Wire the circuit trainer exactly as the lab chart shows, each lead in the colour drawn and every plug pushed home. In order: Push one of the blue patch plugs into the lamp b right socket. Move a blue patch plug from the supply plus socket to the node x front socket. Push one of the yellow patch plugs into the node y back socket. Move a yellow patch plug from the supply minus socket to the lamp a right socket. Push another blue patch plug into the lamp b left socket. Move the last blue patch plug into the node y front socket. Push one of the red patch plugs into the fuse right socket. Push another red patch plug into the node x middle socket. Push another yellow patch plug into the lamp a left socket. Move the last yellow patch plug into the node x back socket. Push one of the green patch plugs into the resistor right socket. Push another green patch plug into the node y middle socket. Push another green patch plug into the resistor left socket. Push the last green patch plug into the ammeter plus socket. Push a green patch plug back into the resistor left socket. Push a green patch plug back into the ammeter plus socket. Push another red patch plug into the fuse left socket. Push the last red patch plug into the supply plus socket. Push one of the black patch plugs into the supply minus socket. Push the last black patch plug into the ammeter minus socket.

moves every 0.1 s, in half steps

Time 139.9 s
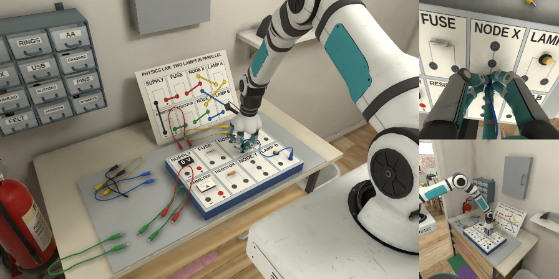C539 R533686468495600501597505478010t500485642i518494649m510510645r494509643l482494649e553542408

Rt500491501i502499500m505507500r495506500l493497500
Rt500495503m503508500r495506500l496499499
Rt500498504m503508500r495507500
Rt500500503i501500499m501505501r496506502
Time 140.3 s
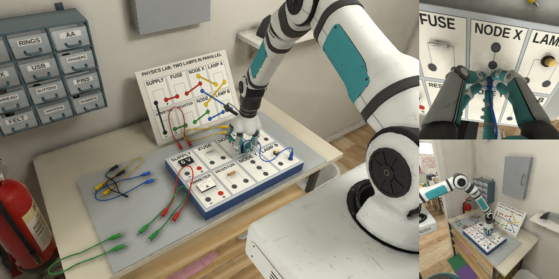C539 R533687468495600501597505478029t500478645i520493649m515518645r487518644l477493647e553543408

R502498499t500499502i502500498l500500499
Rt500498501i503499498r499501502
hold
hold
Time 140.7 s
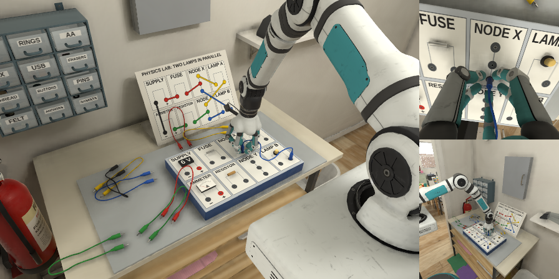C539 R533687468495600501597505478033t500476646i523492647m515520646r485520646l477493647e553543408

hold
hold
R501472498
R501448498
R502436499499500498500
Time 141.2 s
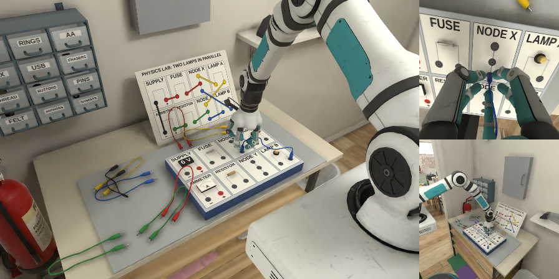C539 R533680468495600501597505478033t500476646i523492647m515520646r485519646l477493647e554538407

R501442498498500494500
R500442500498500492500m499499501
R499448498498500492500
R499466498
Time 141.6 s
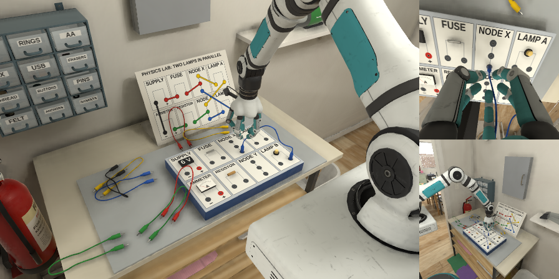C539 R533669468500600501597500478032t500476646i523492647m514520647r485519646l477493647e553531402

hold
R502498499
hold
hold
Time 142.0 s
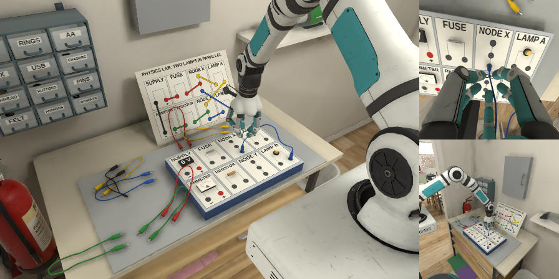C539 R533668468500600500597500478032t500476646i523492647m514519647r485519646l477493647e553530402

R501476498
R501452498
R502434499
R501428498
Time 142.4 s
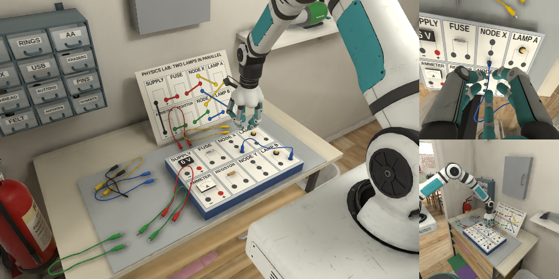C539 R533658468500600501597500478032t500476646i523492647m514519647r485519646l477493647e554525399

R502428499
R502432499
R502442499
R501454498
